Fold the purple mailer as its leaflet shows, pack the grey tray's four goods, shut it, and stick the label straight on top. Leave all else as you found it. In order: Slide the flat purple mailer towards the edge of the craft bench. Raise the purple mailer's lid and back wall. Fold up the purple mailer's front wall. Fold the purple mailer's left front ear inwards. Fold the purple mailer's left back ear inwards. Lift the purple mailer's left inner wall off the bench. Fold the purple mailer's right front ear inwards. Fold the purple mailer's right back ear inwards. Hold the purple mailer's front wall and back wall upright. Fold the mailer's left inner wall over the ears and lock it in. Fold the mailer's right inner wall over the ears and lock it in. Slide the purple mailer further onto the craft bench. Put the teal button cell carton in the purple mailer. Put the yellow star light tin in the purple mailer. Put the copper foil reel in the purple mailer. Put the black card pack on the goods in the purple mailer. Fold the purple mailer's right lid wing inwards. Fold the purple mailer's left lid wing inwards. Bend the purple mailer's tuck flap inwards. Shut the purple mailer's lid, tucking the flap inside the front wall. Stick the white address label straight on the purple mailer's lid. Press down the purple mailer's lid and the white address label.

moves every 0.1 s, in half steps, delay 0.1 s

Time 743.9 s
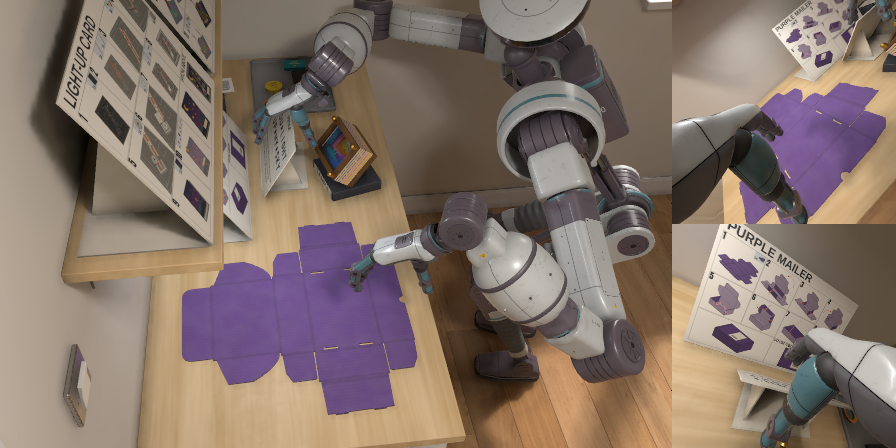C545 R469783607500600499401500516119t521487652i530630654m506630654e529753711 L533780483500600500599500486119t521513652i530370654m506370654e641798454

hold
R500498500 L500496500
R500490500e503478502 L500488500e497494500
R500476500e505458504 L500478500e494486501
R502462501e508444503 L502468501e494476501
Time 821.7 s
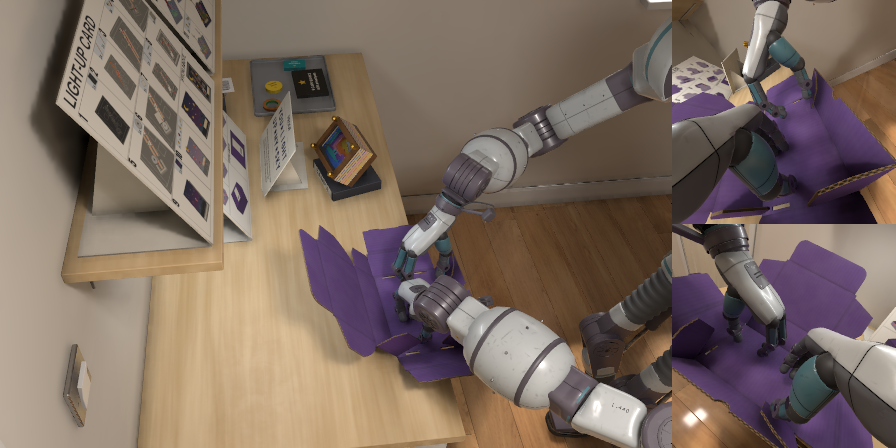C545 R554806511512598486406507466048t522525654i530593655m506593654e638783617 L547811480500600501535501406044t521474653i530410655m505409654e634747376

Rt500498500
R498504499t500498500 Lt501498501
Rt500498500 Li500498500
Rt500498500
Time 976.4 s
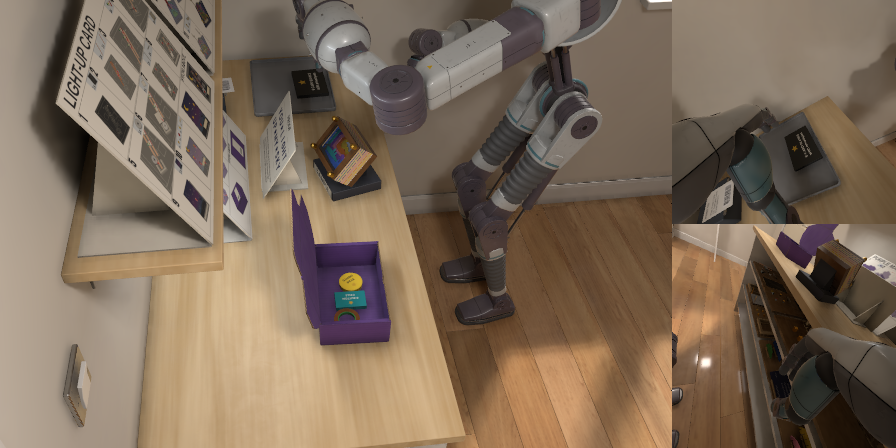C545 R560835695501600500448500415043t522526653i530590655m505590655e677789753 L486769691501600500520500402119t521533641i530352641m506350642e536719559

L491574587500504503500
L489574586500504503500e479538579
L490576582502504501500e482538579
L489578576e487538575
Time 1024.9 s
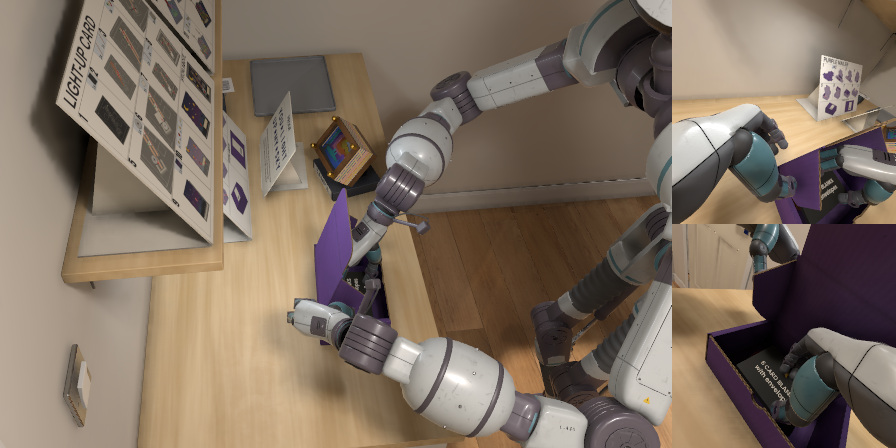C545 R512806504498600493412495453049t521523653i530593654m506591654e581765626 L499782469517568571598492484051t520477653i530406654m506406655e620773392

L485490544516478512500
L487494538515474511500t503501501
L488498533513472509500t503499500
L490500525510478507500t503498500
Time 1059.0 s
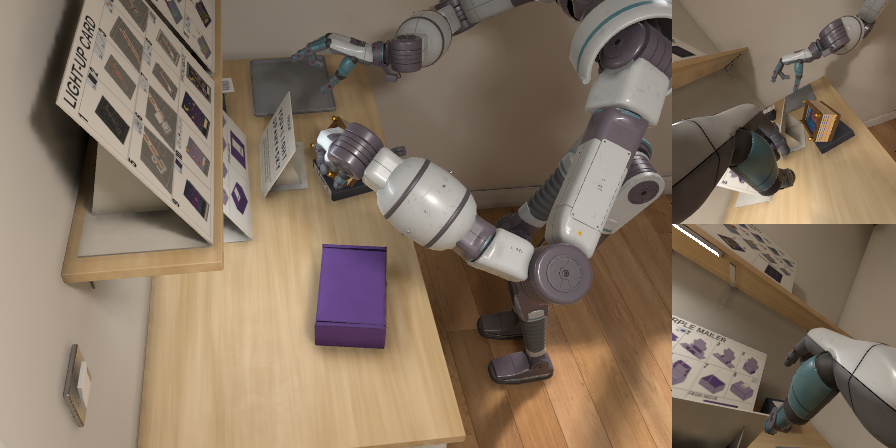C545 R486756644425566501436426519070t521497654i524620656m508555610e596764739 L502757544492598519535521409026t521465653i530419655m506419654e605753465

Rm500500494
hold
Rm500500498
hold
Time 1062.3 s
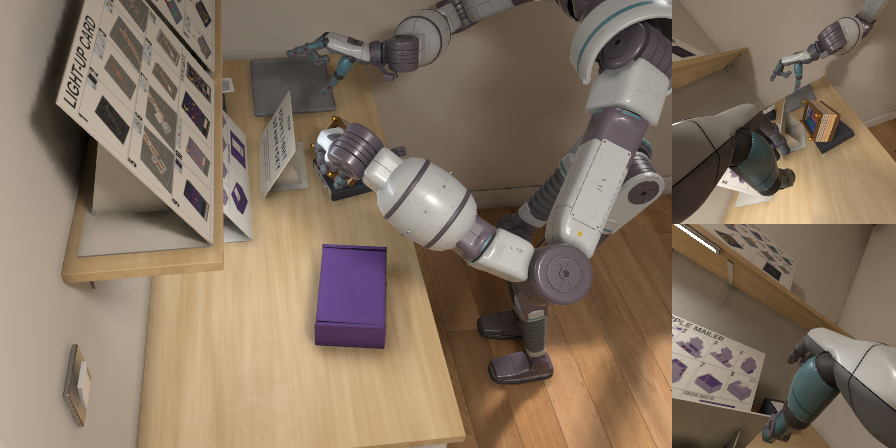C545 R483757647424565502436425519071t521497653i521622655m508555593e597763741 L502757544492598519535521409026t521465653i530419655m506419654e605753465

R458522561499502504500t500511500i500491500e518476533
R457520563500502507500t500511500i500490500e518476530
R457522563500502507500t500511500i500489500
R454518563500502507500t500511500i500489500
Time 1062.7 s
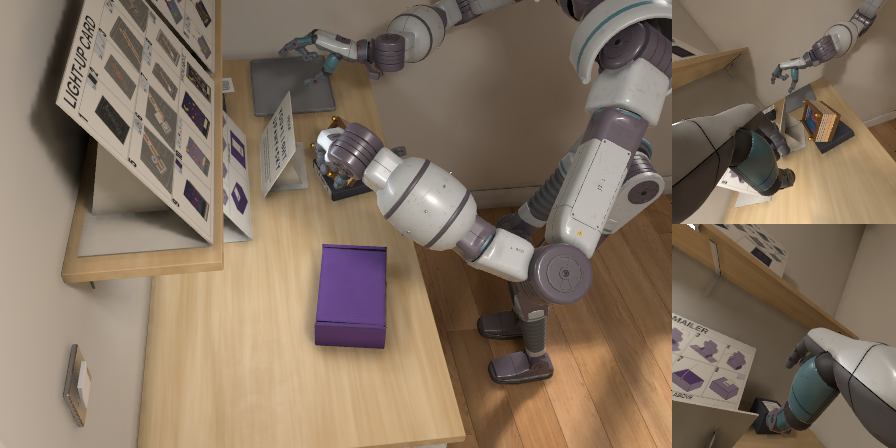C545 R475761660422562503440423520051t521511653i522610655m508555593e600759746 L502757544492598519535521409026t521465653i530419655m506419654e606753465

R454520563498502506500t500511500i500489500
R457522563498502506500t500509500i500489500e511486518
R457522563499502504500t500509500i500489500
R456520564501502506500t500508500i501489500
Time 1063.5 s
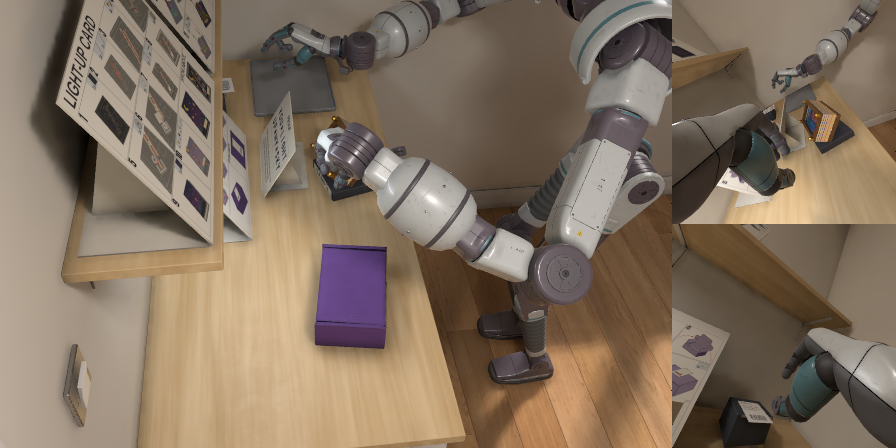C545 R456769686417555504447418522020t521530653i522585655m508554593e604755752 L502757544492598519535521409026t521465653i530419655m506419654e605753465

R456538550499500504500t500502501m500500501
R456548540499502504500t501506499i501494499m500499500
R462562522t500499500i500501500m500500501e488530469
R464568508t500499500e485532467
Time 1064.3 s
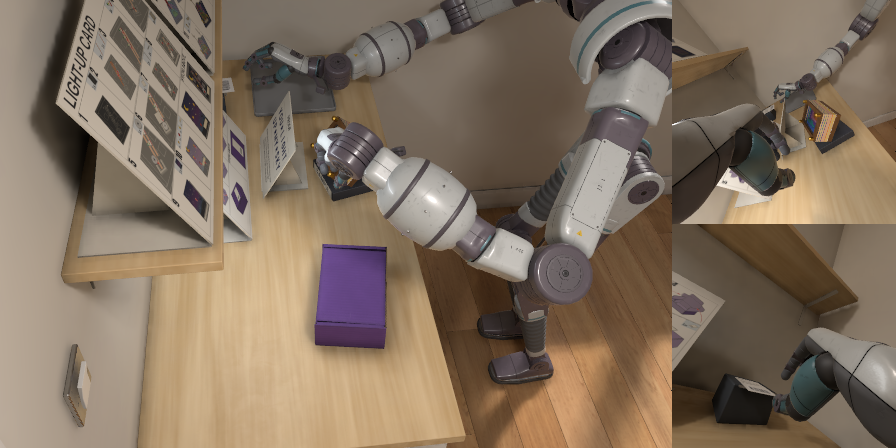C545 R440792695415552504450417523015t521533653i523582654m509554593e600765742 L502757544492598519535521409026t521465653i530419655m506419654e605753465

R468534494
R478520493
R490506497
R497502498
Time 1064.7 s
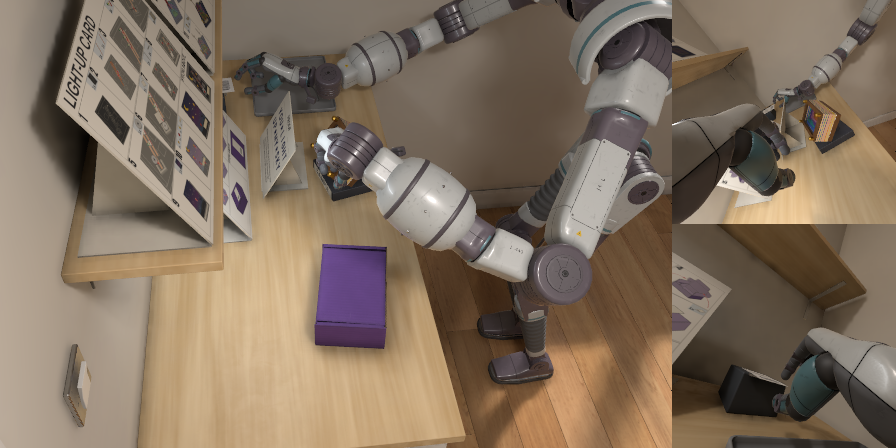C545 R434798694415552504450417523015t521533653i523582654m509554593e595768735 L502757544492598519535521409026t521465653i530419655m506419654e605753465

hold
hold
R484502498
R469502495500498500500
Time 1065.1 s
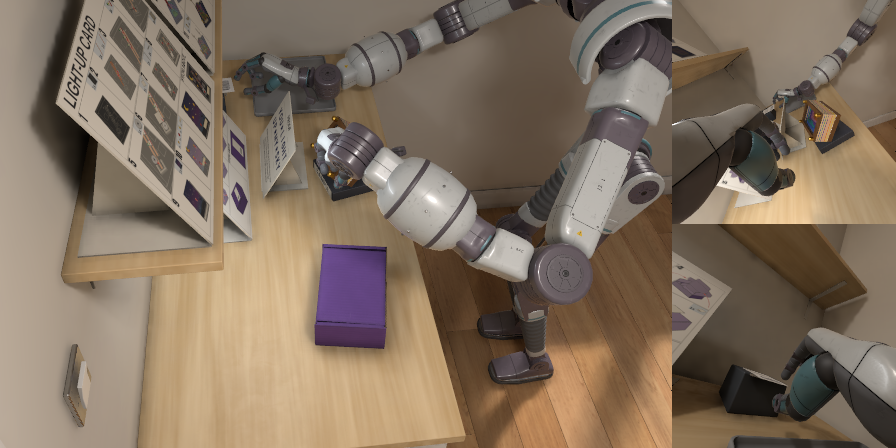C545 R434798694415552504450417523015t521533653i523582654m509554593e595769734 L502757544492598519535521409026t521465653i530419655m506419654e605753465

R460502493
R460502493502498501500
R465502494500498500500
R469500495500498500500
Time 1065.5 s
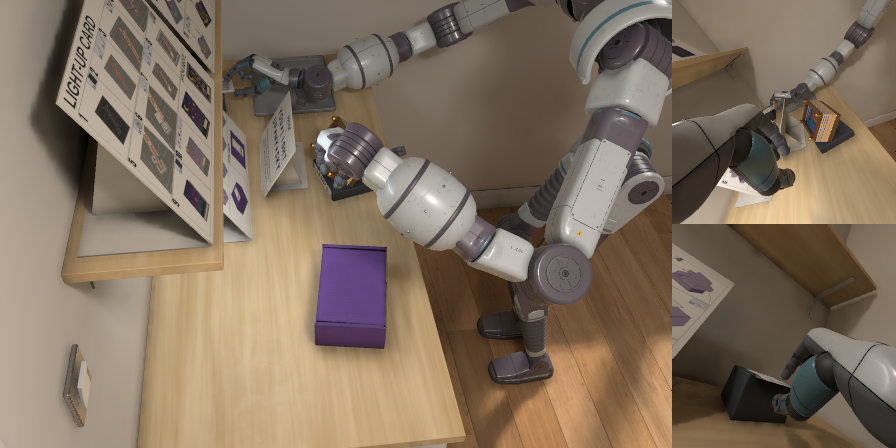C545 R426799693415552503450416522015t521533653i523582654m509554593e589769730 L502757544492598519535521409026t521465653i530419655m506419654e605753465

R482498497500498500500e483492493
hold
hold
hold
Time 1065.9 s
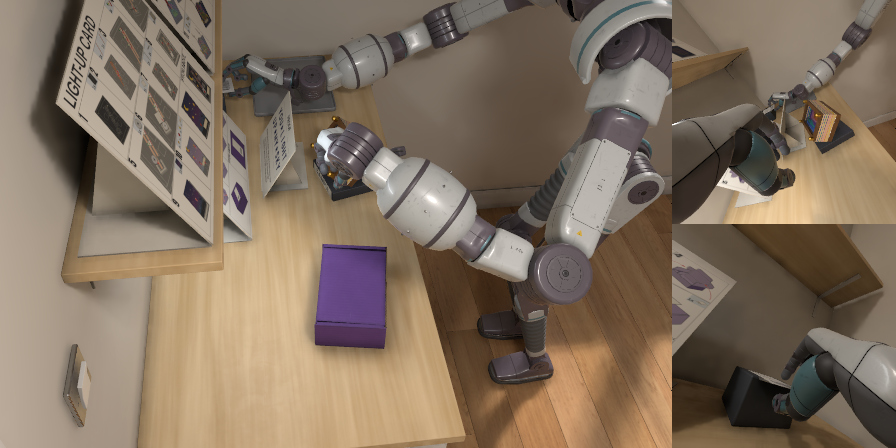C545 R423798692415552502450416522015t521533653i523582654m509554593e586768727 L502757544492598519535521409026t521465653i530419655m506419654e605753465

Rt500501500
Rt500505500i500497500
hold
hold
Rt500503500i500497500
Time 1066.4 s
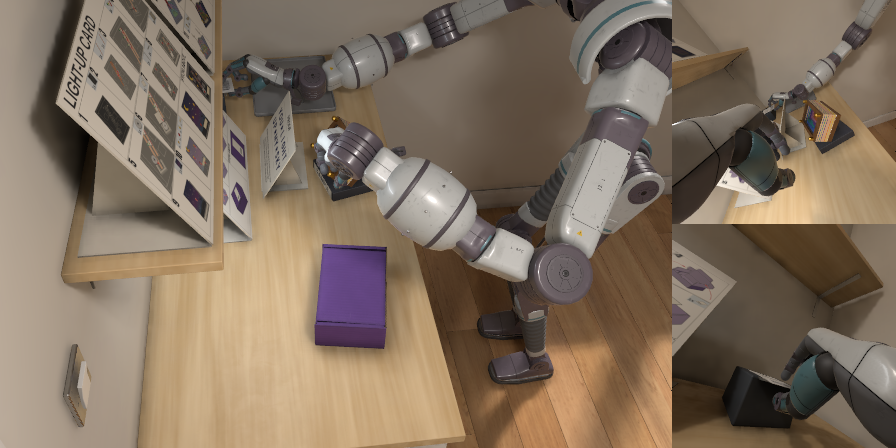C545 R423799692415552502450416522011t522536653i523581654m509554593e586768727 L502757544492598519535521409026t521465653i530419655m506419654e605753465

Rt500503500
Rt500503500i501497500
Rt499503500i500497500
Rt499503500i500497500
Rt500503500i500497500
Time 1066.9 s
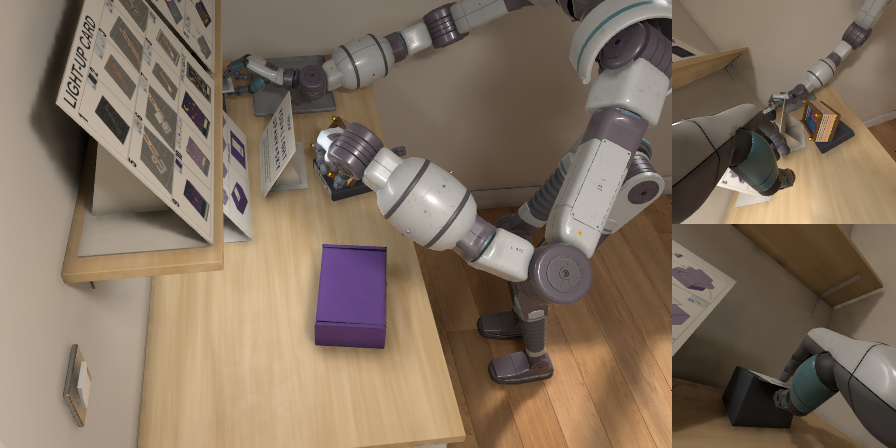C545 R423799692415552502450416522004t522541653i524577654m508554593e586768727 L502757544492598519535521409026t521465653i530419655m506419654e605753465

Rt500504500i500497500
Rt500504500i500497500
Rt500504500i500497500
Rt500504500i500496500
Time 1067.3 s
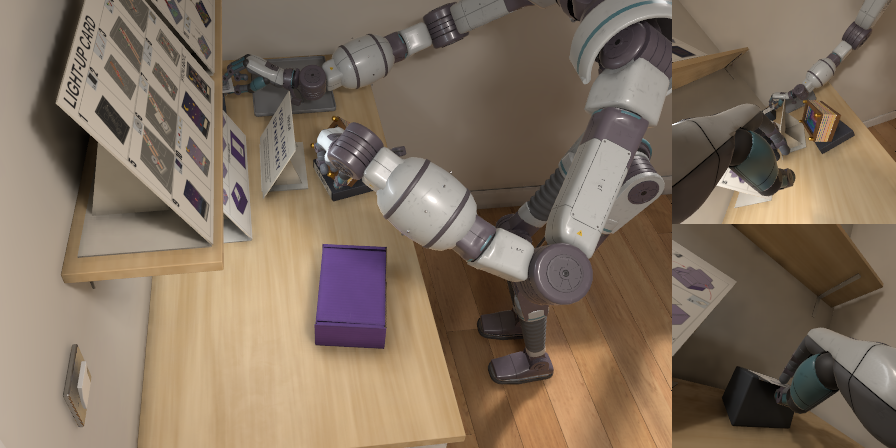C545 R423799692415552502450416522000t521545653i524573655m508554593e586768727 L502757544492598519535521409026t521465653i530419655m506419654e605753465

Rt500504500i500501500
Rt500499500i501500500
Rt500502499i500496499m500500499
Rt500504498i501491498m500499496
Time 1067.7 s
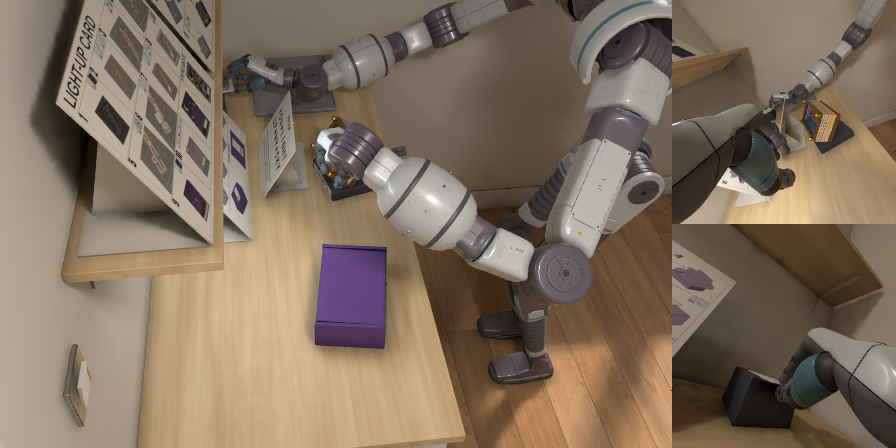C545 R423798692415552502450416522000t521548653i524573655m508554593e586768728 L502757544492598519535521409026t521465653i530419655m506419654e606753465

Rt501508497i501490497
Rm500500496
Rm500500496
Rm500500496
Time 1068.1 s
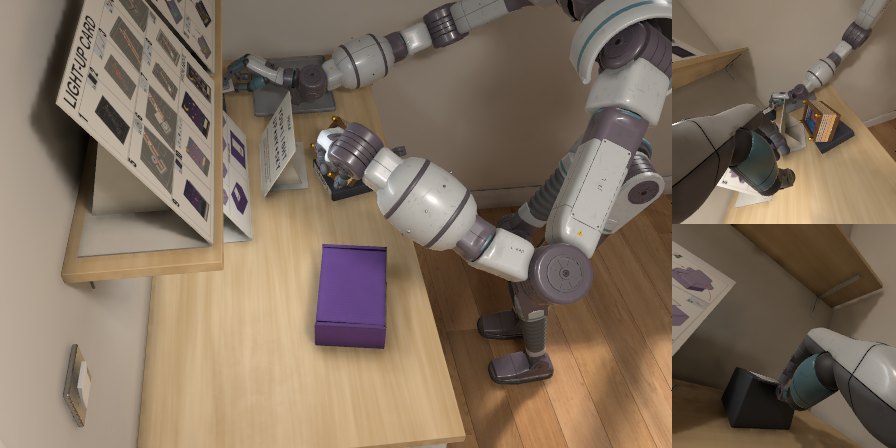C545 R423798692415552502450416522000t522551652i524571655m509554590e586768727 L502757544492598519535521409026t521465653i530419655m506419654e606753465

Rm500500496
Rm500500496
Rt500504499m500500496
Rm500500496
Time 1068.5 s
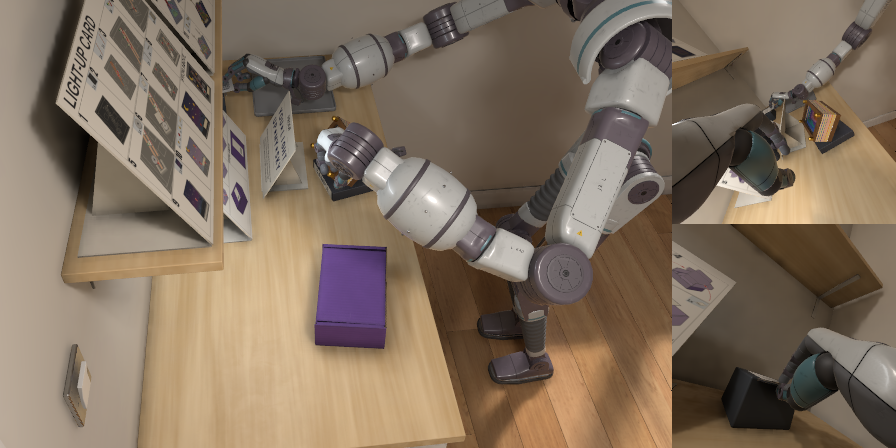C545 R423798692414552503450416522000t522551652i524571655m509554585e586768727 L502757544492598519535521409026t521465653i530419655m506419654e606753465

Rm500500496
Rm500501497
hold
hold
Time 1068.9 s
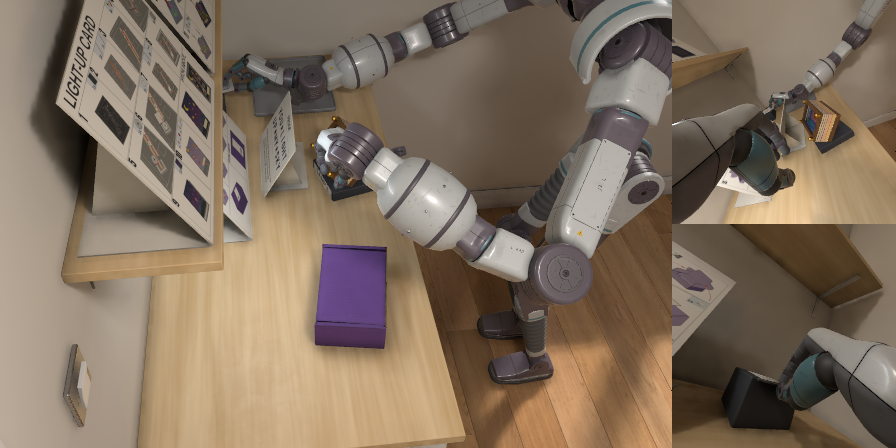C545 R423798692414552503450416522000t522551652i524571655m509555579e586768727 L502757544492598519535521409026t521465653i530419655m506419654e606753465

R504488501
R509472501
R516450502m500501499
R522432504
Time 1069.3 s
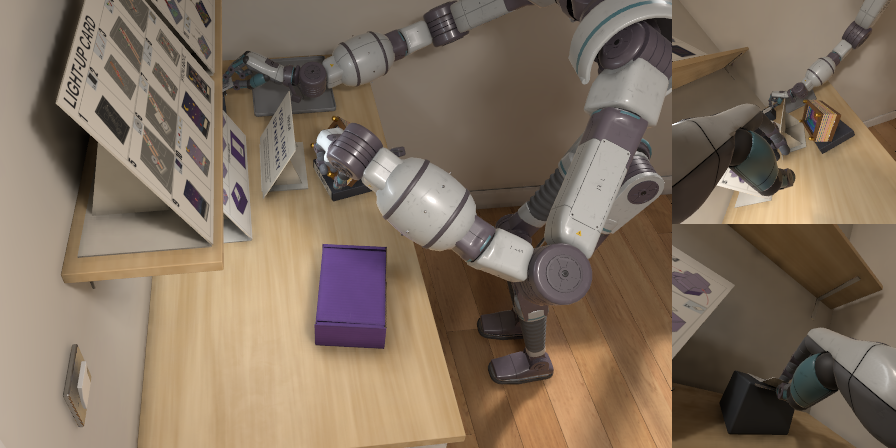C545 R424795692415552503450416522000t522551652i525568654m509555579e586768729 L502758544492598519535521409026t521465653i530419655m506419654e606753465

R527410507t500502500i500498500e515462551
R531398505t500499500i500501500m500500502e515452558
R536392502i500499500m500499503e516450559
R544398490503500500500t500501499e518456550
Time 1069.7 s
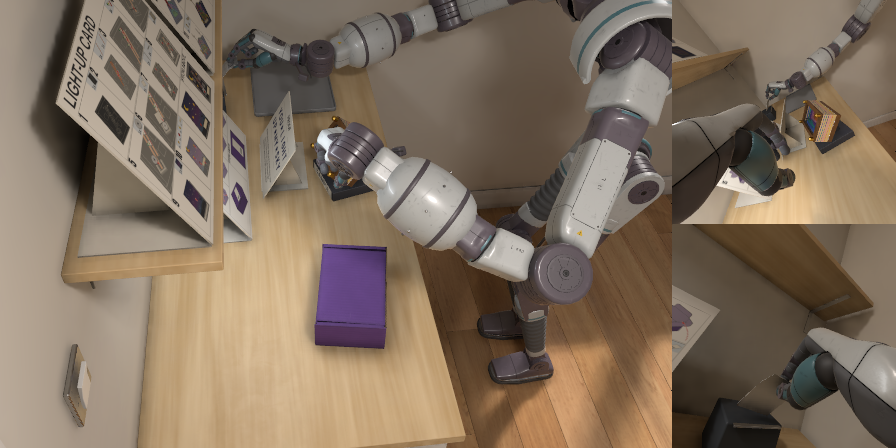C545 R429776693415552503450416522000t522550652i525568654m509556579e590761738 L502757544492598520535521409026t521465653i530419655m506419654e606753465

R561420468504502501500t500501500i500499500m500499502e518472536
R572442441505504504500t500502500m500500501e519490519
R581472423505506504500t500503500i500498499e514512501
R578484416506508505500t501504499i501497499m500501498e509526487
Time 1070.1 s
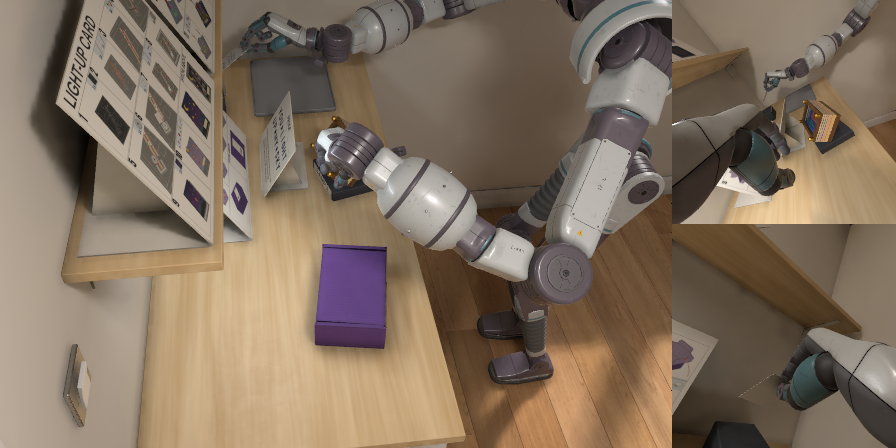C545 R442760685414551506451415521000t521550652i525568654m509555582e594755746 L502757544492598520535521409026t521465653i530419655m506419654e606753465

R579494412508508503500t501504498i501495498e508534476
R579494412506508505500t501505498i501494498e505538469
R579492412506506505500m500500499e503540465
R580496410506506505500m500500499e501546461
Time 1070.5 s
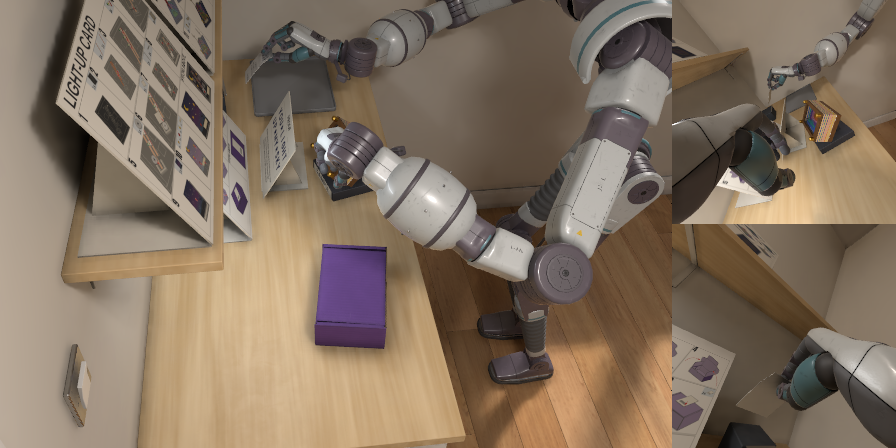C545 R459758668413548513455413519000t522551652i525568654m509556580e596760743 L502757544492598519535521409026t521465653i530419655m506419654e605752465

R579492412506508505500e497546453
R580492410506508505500e497548446
R579494412508508503500e496550440
R580494410508508503500e497552436
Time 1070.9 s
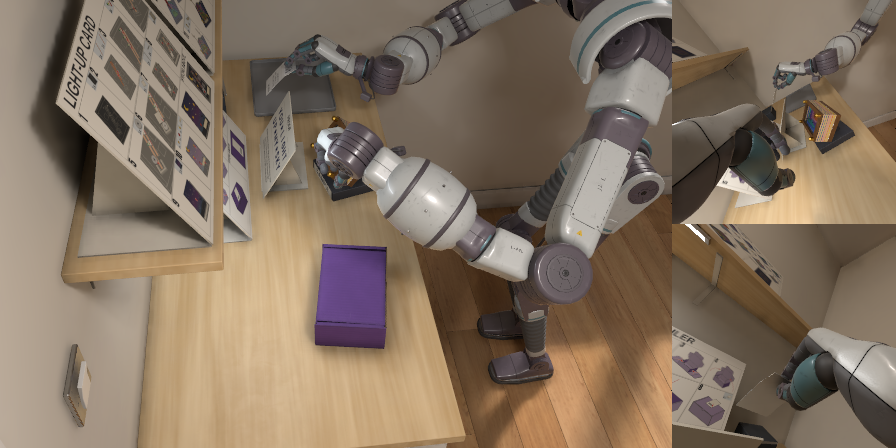C545 R475756650413545519458411517000t522551652i525568654m509556579e596769734 L502757544492598519535521409026t521465653i530419655m506419654e605752465

R579492412508508506500e496552430
R579492412508508506500e497552426
R578496413506508505500e498550422
R574494415506506505500e498546422
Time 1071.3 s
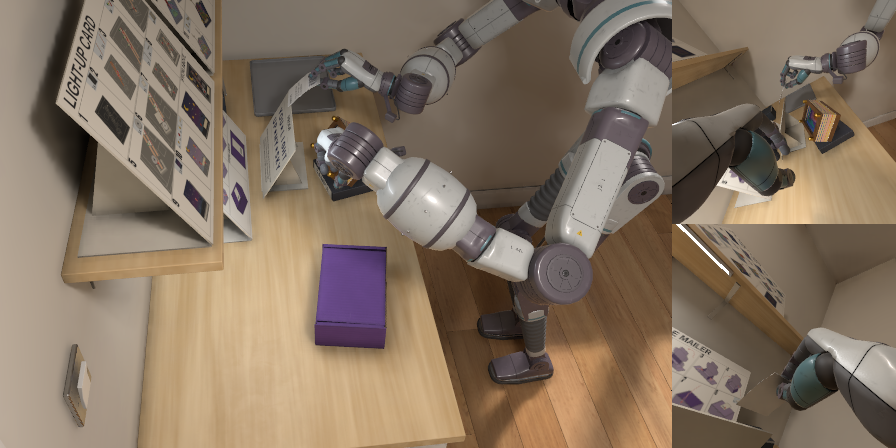C545 R492755633413542525461409514000t522551652i525568654m509556579e595780721 L502758544492598519535521409026t521465653i530419655m506419654e605753465

R560494432505506504500e498536434
R541498453503504502500
R519496477
hold
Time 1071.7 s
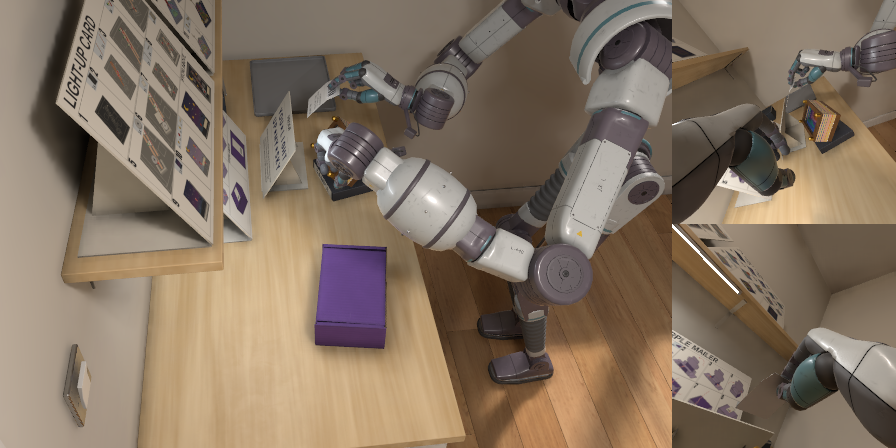C545 R503754620413539529463408512000t522551652i525568654m509556579e595787708 L502757544492598519535521409026t521465653i530419655m506419654e605753465

hold
hold
hold
B500502500
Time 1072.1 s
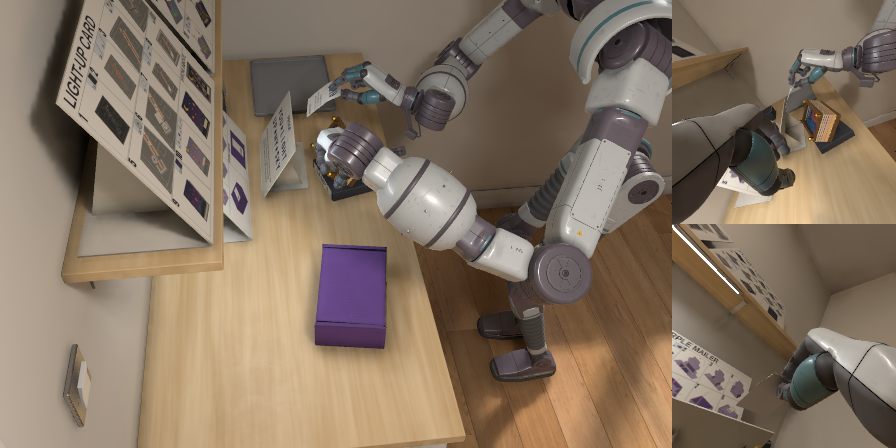C545 R503754620413539529463408512000t522551652i525568654m509556579e595787707 L502757544492598519535521409026t521465653i530419655m506419654e605753465

B500505500
B500509500
B499513500
R501500496 B499517500
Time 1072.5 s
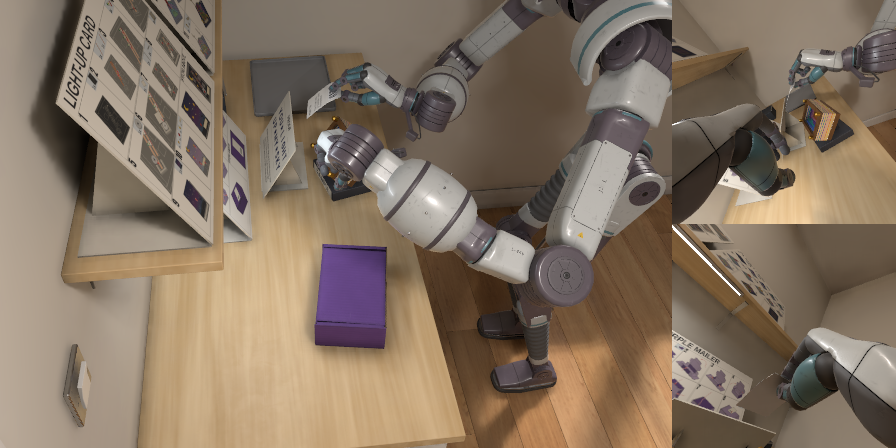C545 R503754618413539529463408513000t522551652i525568654m509556579e595787705 L502757542492598519535521409026t521465653i530419655m506419654e606753464

B499521500
B499524500
Ri500496499 B499527500
B499529501
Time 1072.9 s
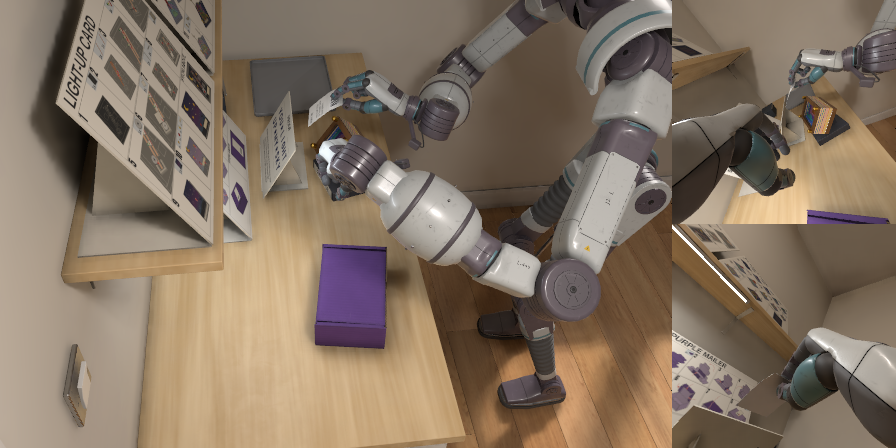C545 R504754609413539529463408513000t522551652i525568654m509556579e596788697 L503757533492598519535521409026t521465653i530419655m506419654e607753455

B499532501
Rt502506498i501495498 B498534500
B498536500
B498538500
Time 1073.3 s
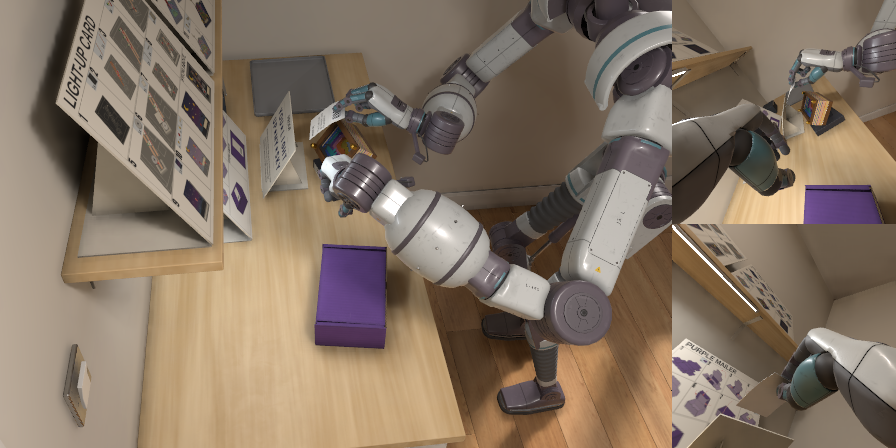C545 R505754595413539529463408512000t522551652i525567654m509556579e598788684 L505757519492598519535521409026t521465653i530419655m506419654e608753443

B498540501
B498541500
B498541500
B498541500
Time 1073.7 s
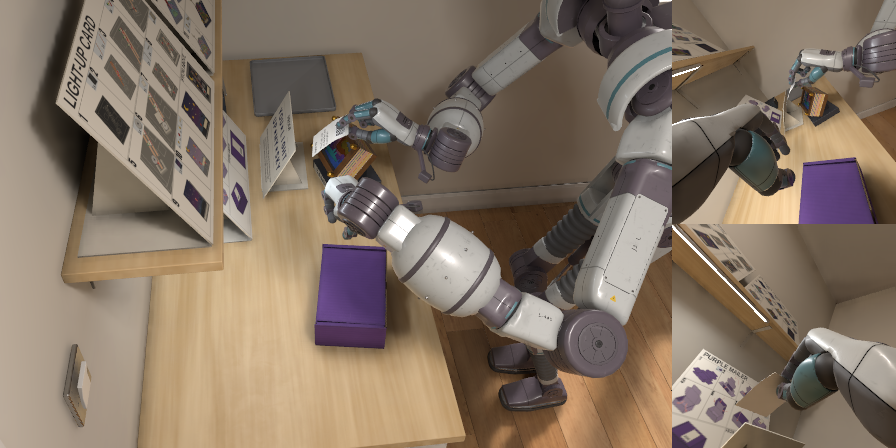C545 R507754579413539529463408512000t522551652i525568654m509556579e600788668 L507757503492598519535521409026t521465653i530419655m506419654e610753427

B498541501
B499540501
B499539501
B498538500
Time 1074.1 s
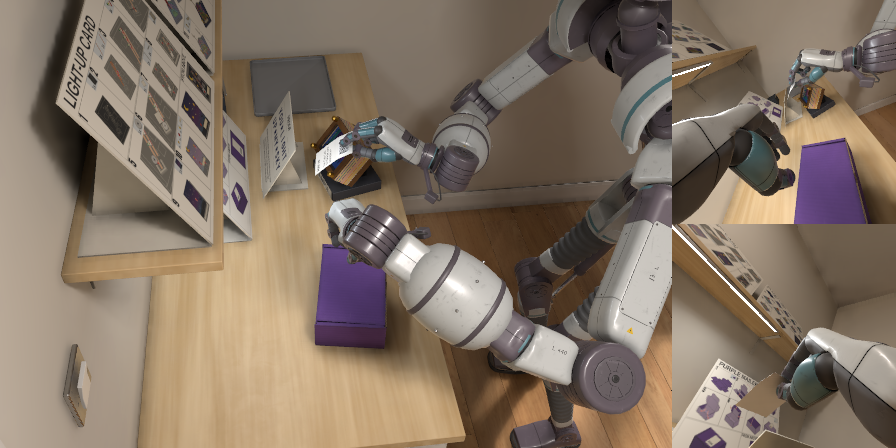C545 R509753562412539529463408512000t522551652i525568654m509556579e601788651 L509757486492598519536521409026t521465653i530419655m506419654e612753410

B498537500
B498535500
B499533500
B499530500
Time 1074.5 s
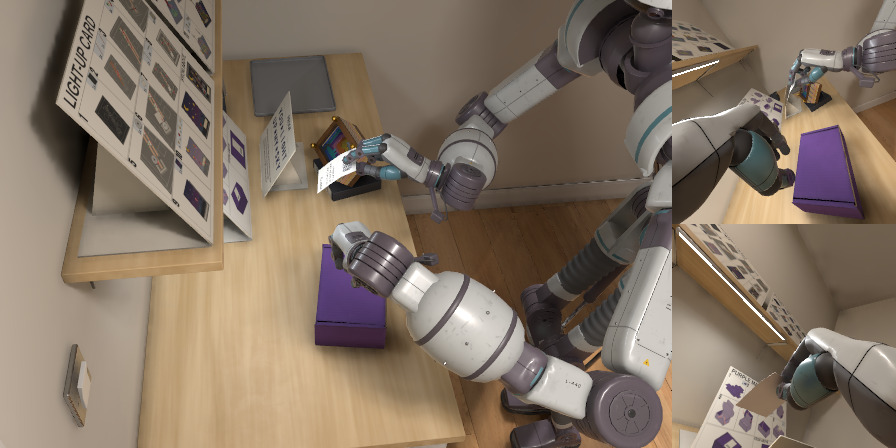C545 R511753547412539529463408512000t522551652i525568654m509556579e603788636 L511757471492598519536521409026t521465653i530419655m506419654e614753395

B499527500
B499524501
B499520501
B499517500
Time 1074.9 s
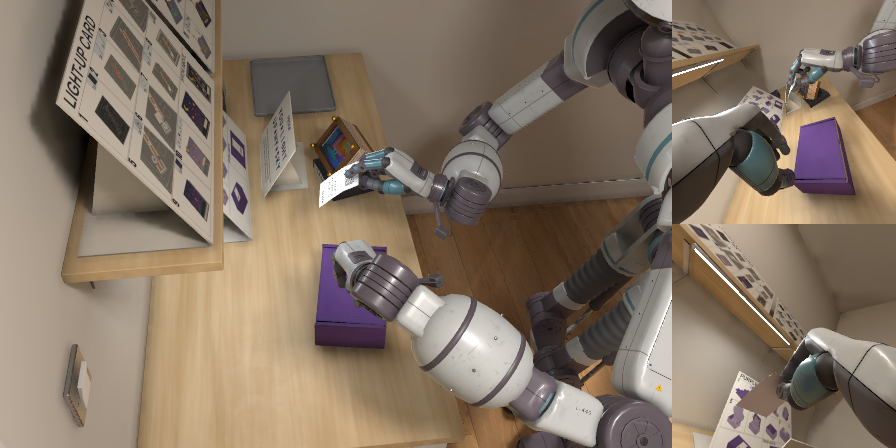C545 R512754536412539529463408512000t522551652i525568654m509556579e604788625 L512757460492598519536521409026t521465653i530419655m506419654e615753383

B499513500
B500510500
B500506500
hold
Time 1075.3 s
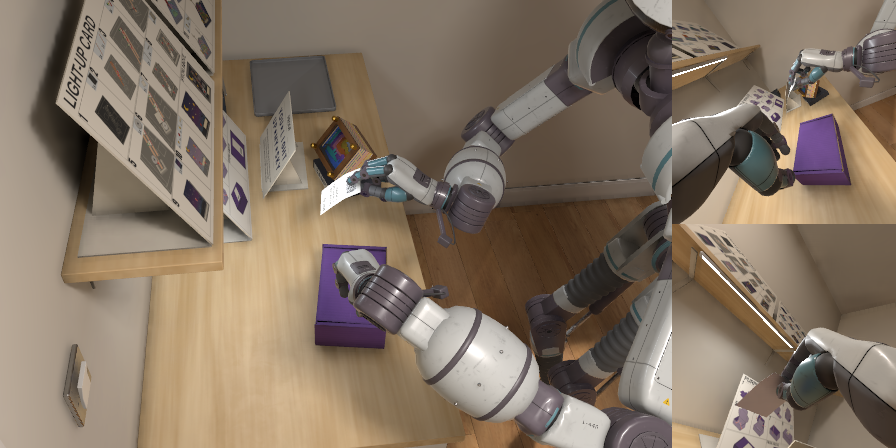C545 R513753531412539529463408512000t522551652i525568654m509556579e605788619 L512757454492598520536521409026t521465653i530419655m506419654e616753377

hold
hold
hold
hold
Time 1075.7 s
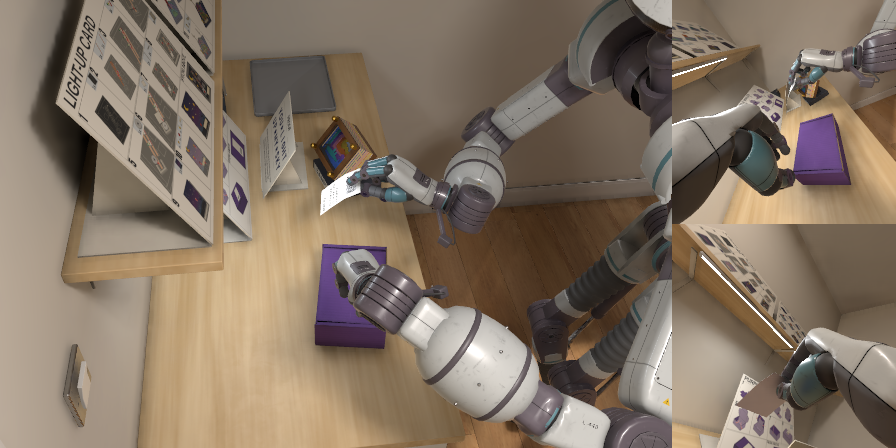C545 R513754531412539529463408512000t522551652i525568654m509556579e605788618 L512757455492598519536521409026t521465653i530419655m506419654e616753377

hold
R504512481
R509524460497500500500
R514540436496502502500e503528438
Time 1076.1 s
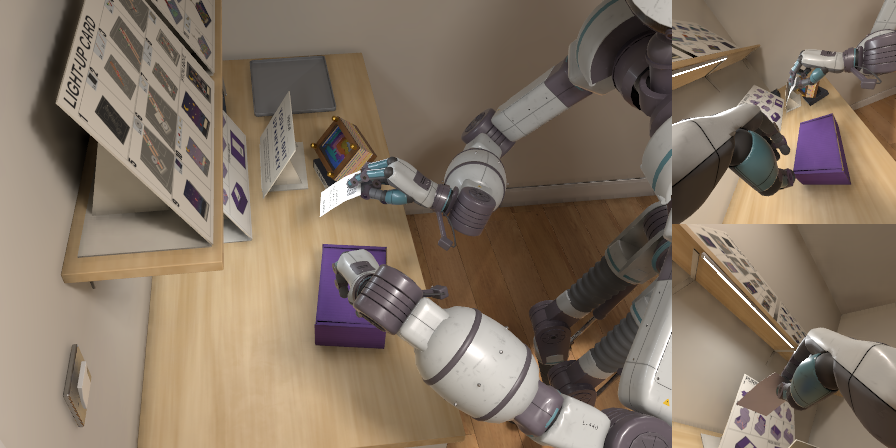C545 R513755528412539529463408512000t522551652i525568654m509556579e605788617 L512757455492598519536521409026t521465653i530419655m506419654e616753377

R518546421495502504500e503530425
R519552413496502502500e507530419
R519552413494502501500e508526417
R515552419e507522423
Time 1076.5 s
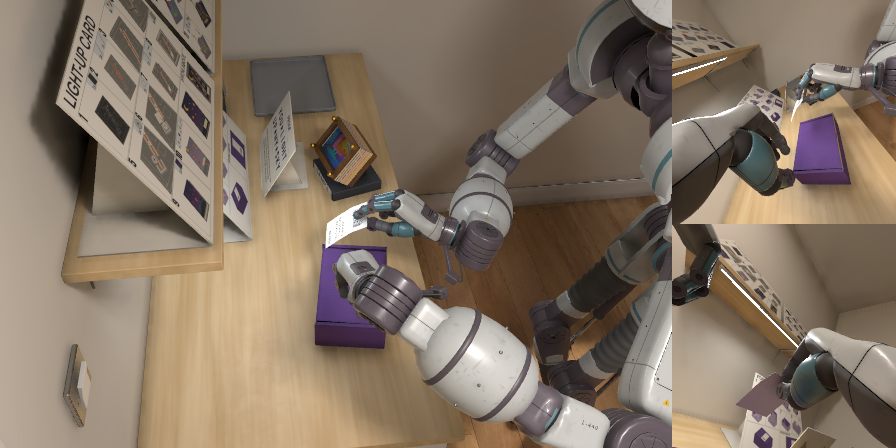C545 R517765512412538529465408516000t522551652i525568654m509556579e606794603 L512757454492598519536521409026t521465653i530419655m506419654e616753377

R509552427497500500500e507518433
R500546446497500500500e504512451
R493532465
R492518484
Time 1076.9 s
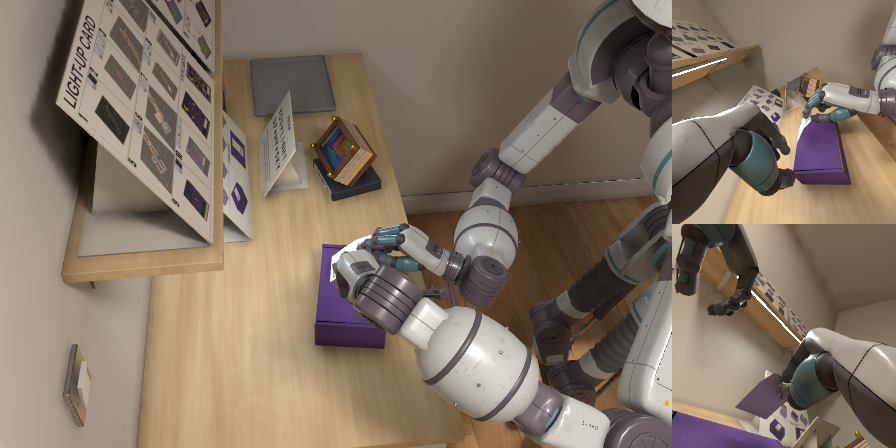C545 R518774499412538529466408518000t522551652i525568654m509556579e607798589 L512757454492598519536521409026t521465653i530419655m506419654e616753377

hold
R500500500
hold
R500502500
